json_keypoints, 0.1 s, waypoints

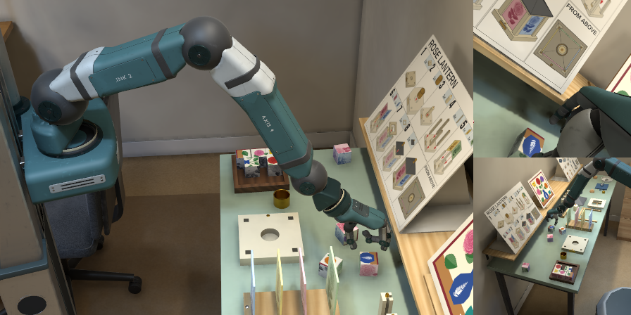R 645 -277 82, 11 -2 -99, 87 -48 11, 32, tips 15 14 124, 15 80 125, 7 43 74. Base. Camera 107 -1202 1129, 20 77 -60, 96 -29 -4
{"arm": {"points": [631.2, -273.8, 201.6, 621.8, -263.9, 79.6, 667.3, -289.2, 85.3], "thumb": [14.8, 14.1, 124.3], "index": [15.0, 79.7, 125.3], "middle": [6.6, 43.3, 73.8]}, "base": [0.0, 0.0, 0.000]}

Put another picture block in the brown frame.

{"arm": {"points": [635.4, -275.6, 163.9, 624.9, -264.8, 41.7, 672.9, -291.3, 47.6], "thumb": [14.8, 12.1, 124.3], "index": [15.0, 81.7, 125.3], "middle": [6.6, 43.5, 73.3]}, "base": [0.2, 0.2, 0.000]}
